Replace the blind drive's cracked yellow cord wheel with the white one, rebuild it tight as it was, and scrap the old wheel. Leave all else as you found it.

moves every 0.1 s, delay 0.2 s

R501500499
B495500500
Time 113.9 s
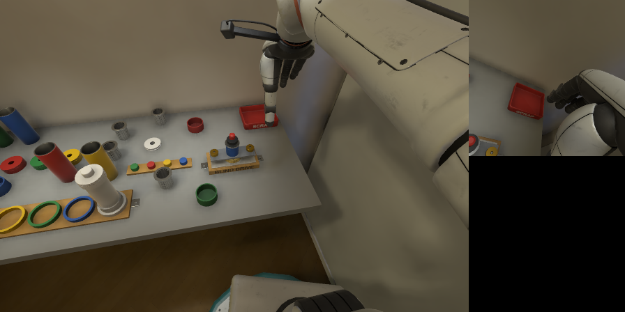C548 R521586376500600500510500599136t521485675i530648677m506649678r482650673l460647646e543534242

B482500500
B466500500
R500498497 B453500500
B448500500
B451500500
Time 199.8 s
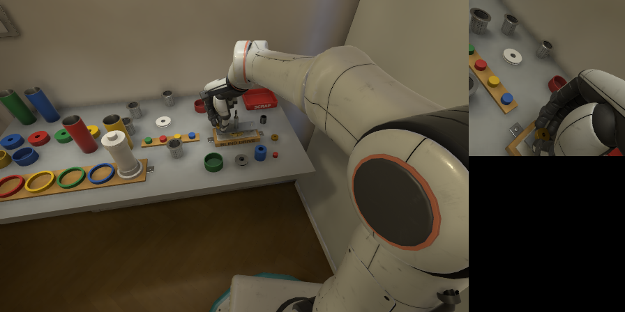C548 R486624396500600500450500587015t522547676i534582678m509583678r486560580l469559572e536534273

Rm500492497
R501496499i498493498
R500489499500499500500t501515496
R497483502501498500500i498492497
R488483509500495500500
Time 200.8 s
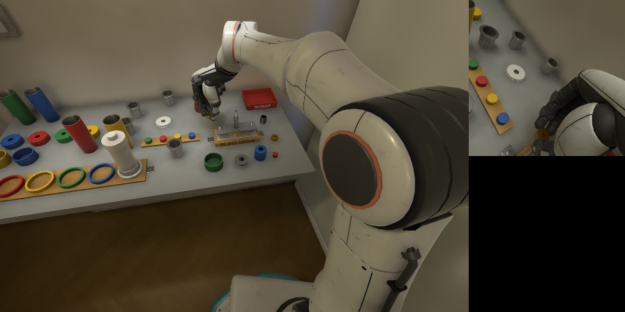C548 R474620406501600500434501575015t521546676i533582677m509583678r485561580l469559572e531538287

R474529520501486502500
R482530513501490502500
R491525507501494501500
R497517502
R501507499
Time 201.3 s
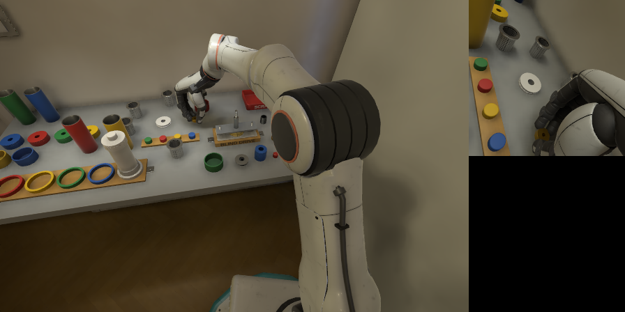C548 R461635415501600500419501559015t521546676i533582677m509583678r485561580l469559572e524548304

Rt501516495i499493498m500491496
R501499499
hold
Rt500510497i499496498m499494497
R501498499t500502500i500499500m500499500
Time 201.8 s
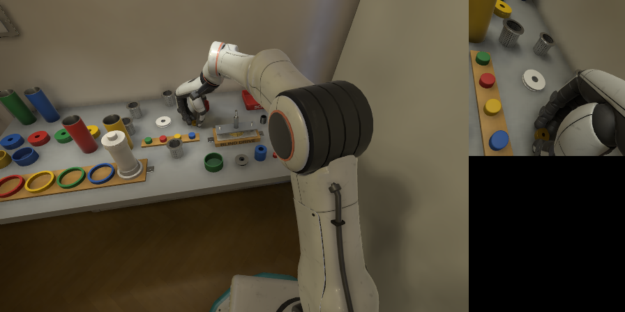C548 R461637415500600500419500559014t521547676i534582678m509583678r485561580l469559572e524548304

Rt500499500i500501500m500501500
Rt500499500i500502500m500501500
Rt500498500i500502500m500502500
Rt500498500i500503500m500502500
R501495499t500494500i500509500m500509500r500499502l500499502
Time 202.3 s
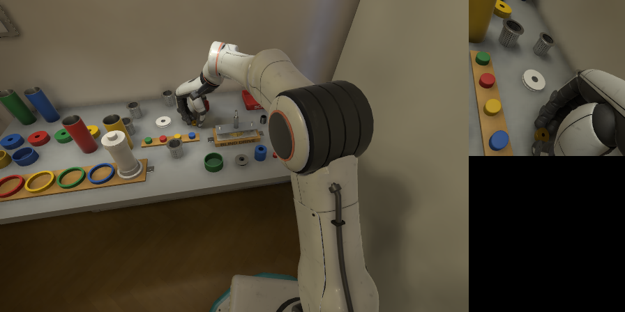C548 R462637415500600500419500559020t521544677i534584678m509586678r485561580l469559572e524548304

R501486499500501501500t500489500i500514500m500513500r500500505l501496504
R503478498500503501500t500485500i500517500m500517500r500499506l500498506
R508472496500507500500t500483500i500517500m500517500r500499504l502497506
R515471493500511500500t500484500i500515500m500515500r501496506l501499507
R521475490500513500500t501491500r500497505l501499506
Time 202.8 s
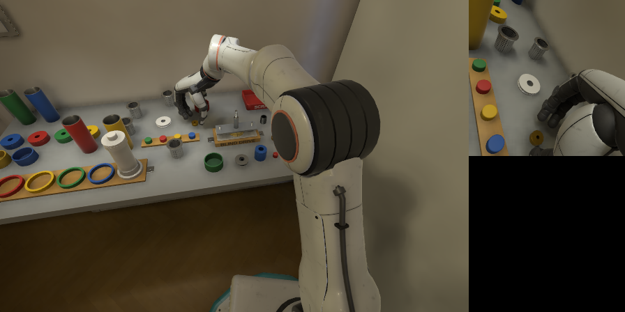C548 R463629415500600500422500563055t521528677i534604678m509605678r486560586l469556578e525546301

R526480488500515500500r500498505l500501504
R528485488500516499500r500500503
R530489487500517499500r500500503l501500501
R531492486499517499500
R531494486499517499500
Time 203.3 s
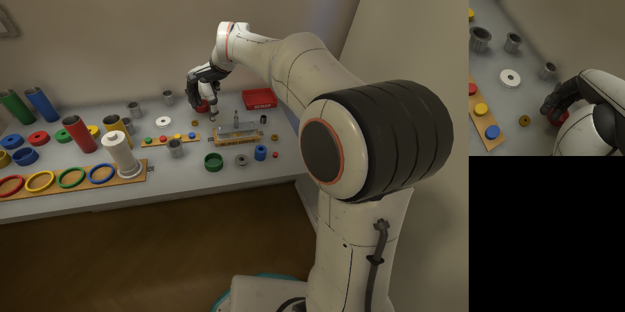C548 R478619409499600501446499584074t522519677i534613678m509614678r486557593l470556585e531538286

R531495486500517499500
R532497486500516499500
R532500486500514499500
R531504487499513499500
R525511489499511499500
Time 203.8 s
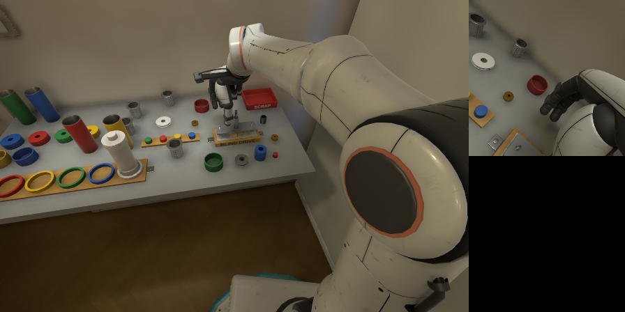C548 R494618401499600501474499596074t522519677i534613678m509614678r486557594l470555585e536534273

R517514492500508499500
R508510496
R503502499
hold
hold
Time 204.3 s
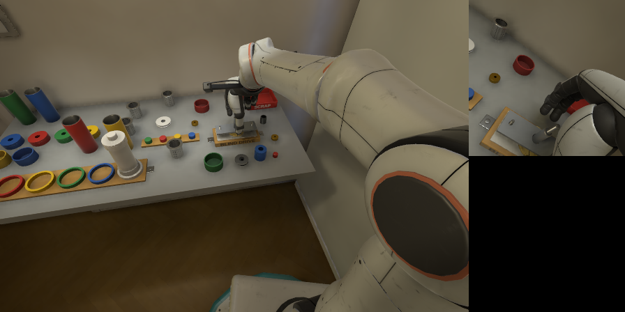C548 R500622399499600501483499599074t522519677i534613678m509614678r486557594l470555585e537533269

R501509499499500499500t500504500i500496500m500496500
R501519499t500505500i500495500m500494500
R500522499t500505500
R500516499t499504500i500495500m500494500
R501508499t499504500i500495500m500494500
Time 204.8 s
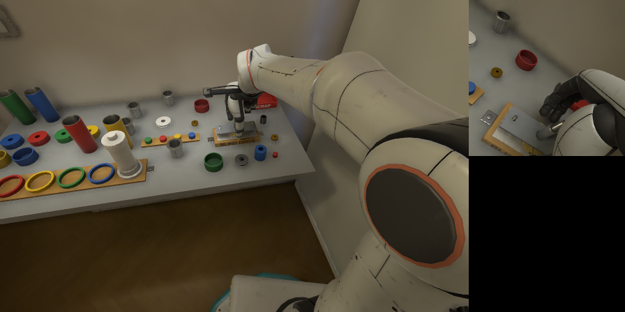C548 R500628399500600499483501598065t522523677i534609678m509609678r486557594l470555585e536534271

Rt500504500i500495500m500494500
Rt500504500i500495500m500494500
Rt500504500i500496500m500494500
Rt500504500i500496500m500494500
Rt500499500i500495500m500500499
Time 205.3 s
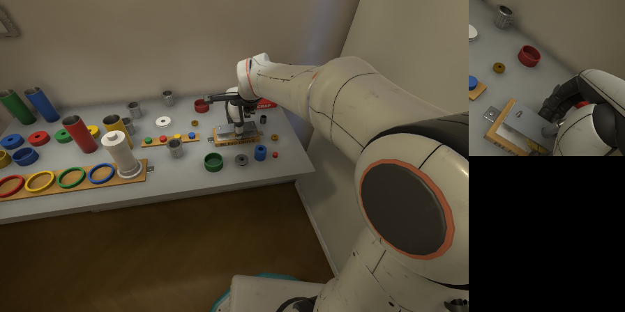C548 R500630399500600500483500598051t521528677i534601678m509600679r486557594l470555585e536534272

Rt500503500i499499500m500497499
Rt501509498i499498499m500494498r500501497l500501497
Rt501516498i499495499m500491498r500500496l501500496
Rt501516497i499493498m500491497r500500496l501501496
Ri499492499m500490497r500500496l501501496
Rr500500496l501501496
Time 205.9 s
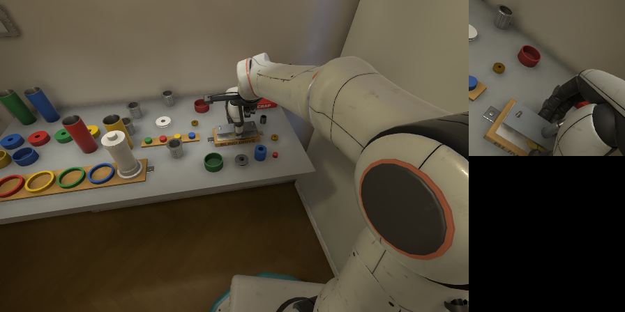C548 R500630399500600500483500598048t522530677i534600678m509599678r486557590l470556582e536534272

R500498499r500501496
R500493499r500501496l500501497
R501485499
R501475499t500515497r499501496l500501497
R501468499
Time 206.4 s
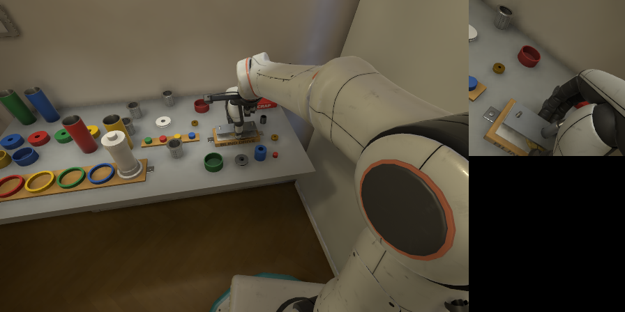C548 R500628399500600500483500598048t522530677i534600678m509599678r486558584l470558576e537534271

R501462498r499501497l500501497
R501461498
R500460499r500502499
R500461501
R499467505r500502499
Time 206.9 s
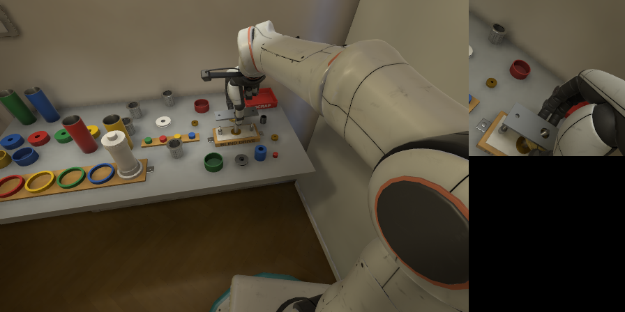C548 R500608399500600500483500599048t521530676i534600678m509599678r486559580l469559573e538533267

R497475511
R494493518
R492509524
R491523528
R491532529
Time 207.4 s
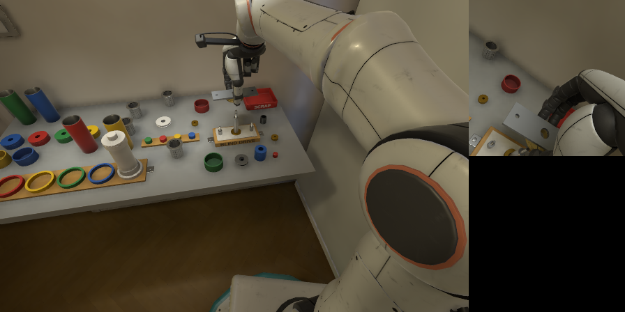C548 R498600407500600499483501598048t521530676i534600678m509599678r486560580l469559572e535534275

R491538529
R490541529
R491542527
R493541523
R495536516
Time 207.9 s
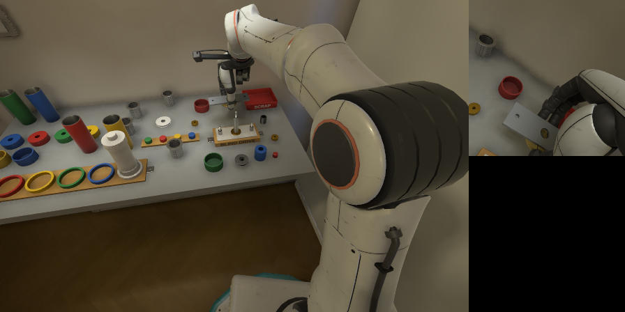C548 R492621422501600498483502598048t521530676i534600678m509599678r486560580l469559572e530540292

R497531510
R498523504
R500515500
R500506499
R501501499
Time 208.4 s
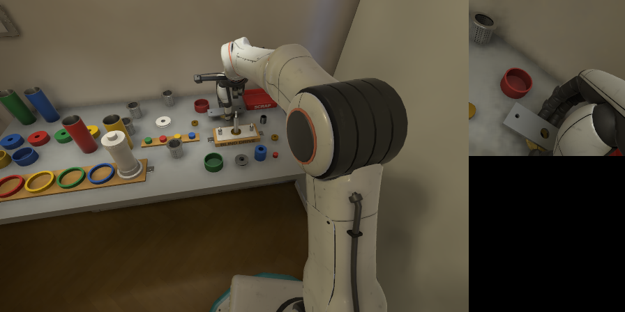C548 R491636428500600499483501598048t521530676i534600678m509599678r486560580l469559572e528544299

hold
hold
Rt500508499i500497499m500496499
R501498499t500499500i499500500m500499500
Ri500501500m500501500
Rt500499500i500502500m500502500
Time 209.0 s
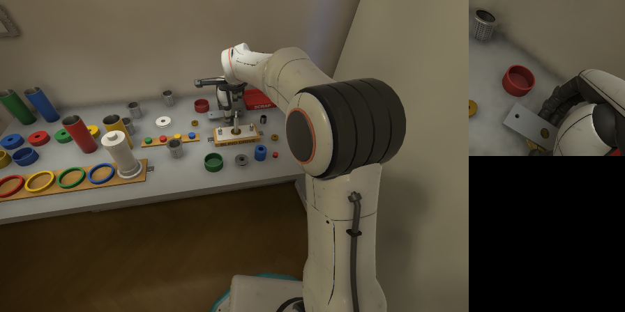C548 R491637428500600500483500598049t521529677i534600678m509599678r486560580l469559572e528544299

Rt500499500i500502500m500503500
Rt500498500i500503500m500503500
Rt500492500i500509500m500510500r500500504l501498504
R500497499t500490500i500512500m500512499r500498505l500498504
R500489499t500494500r500496506l501497505
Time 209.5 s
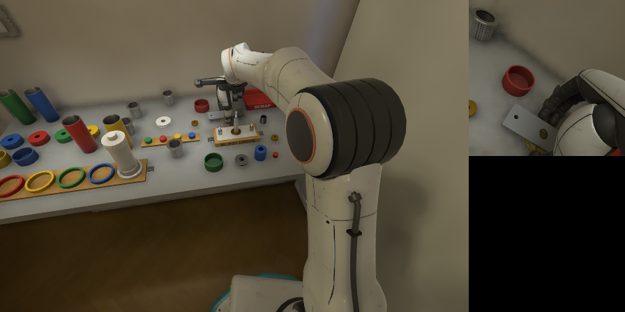C548 R491637428500600500483500598059t521525677i534605678m509605679r486560580l469559573e528544299

R498479498i500504500r500498507l501498507
R490472497r500499506
R478471495r500500506l500500505
R464478493r500500503
R454487492r500500503l500500502
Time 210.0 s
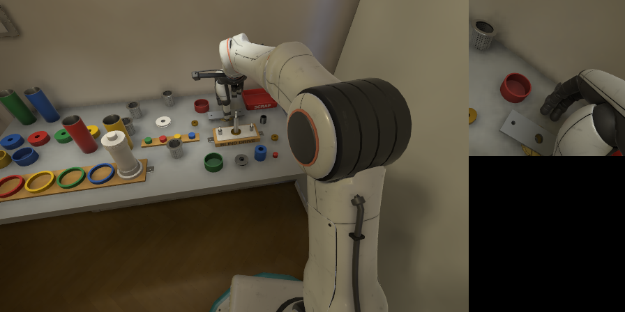C548 R485626427500600500483500599074t521519677i534614678m509614678r486557591l470555583e527543297

R448496492l501500501
R447500491
R446503490
R447504491
R448506491
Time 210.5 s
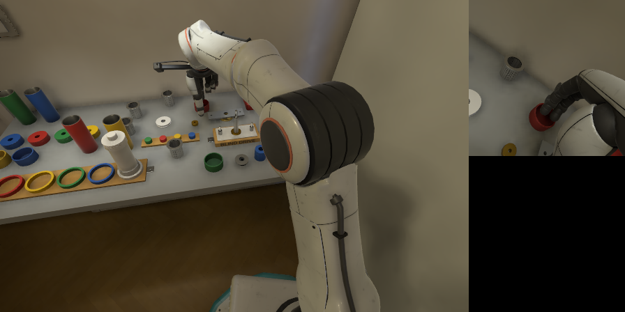C548 R458624423501600500483501599074t521519677i534614678m509614678r486557594l470555585e517547300

R452508491
R461510493
R472511495
R486507497
hold
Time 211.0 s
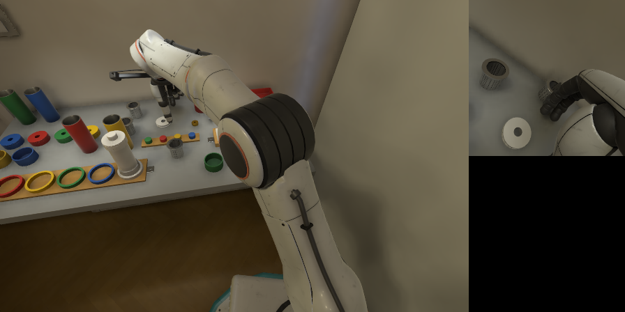C548 R435629419501600500483501598074t521519677i534614678m509614678r486557594l470555585e506554304

hold
hold
R497508498t500503500i500497500m500498500
R494517497t500505500i500495500m500495500
R494520497t500505500i500495500
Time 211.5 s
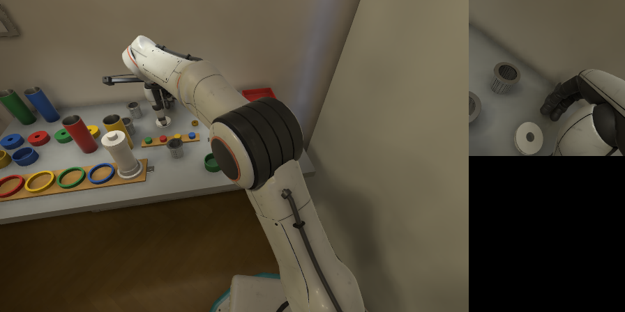C548 R433630419500600500483500598074t521519677i534614678m509614678r486557594l470555585e505555304

R498514498t500504500i500495500m500495500
R500506498t500504500i500495500m500495500
Rt500504500i500495500
Rt500504500i500494500m500495500
Rt500505500i500494500m500496500
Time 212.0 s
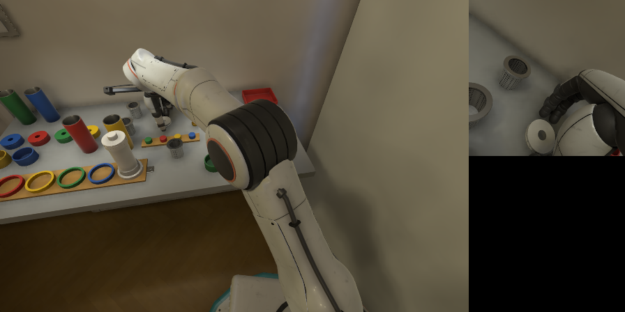C548 R431637418500600500483500598060t521525677i534606678m509606678r486557594l470555585e504556305

Ri500494500m500496500
Rt501506500i500494500m500496501
Ri500494500m500496501
Rt501506500i500494500m500495500
Rt500503499i500498499m500499499
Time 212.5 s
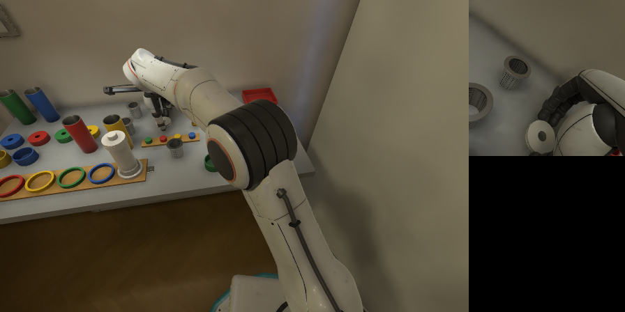C548 R431637418500600500483500598050t521527677i534598679m509599679r486557594l470555585e504556305

Rt501507499i499497499m500498499r500500499l500500499
Rt501511498i499496498m500496498r500500496l501500496
Rt501513498i499494499
R502501499r500500496l501501496
R505495499r500500496l501501496
R510487497r500500496
